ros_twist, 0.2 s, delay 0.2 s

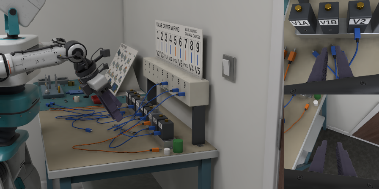R 512 -372 221, 44 25 -86, 49 -87 0, 23. L 452 380 56, 58 28 -77, 44 -90 0, 20. Base. Camera 635 -1699 626, -3 97 -24, 100 2 -2

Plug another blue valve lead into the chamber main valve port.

right_twist: {linear: {x: 0.000, y: 0.000, z: 0.000}, angular: {x: 0.00, y: 0.00, z: 0.00}}
right_gripper: {position: 0.023}
left_twist: {linear: {x: 0.000, y: 0.000, z: 0.000}, angular: {x: 0.00, y: 0.00, z: 0.00}}
left_gripper: {position: 0.020}
cmd_vel: {linear: {x: 0.000, y: 0.000}, angular: {z: 0.00}}
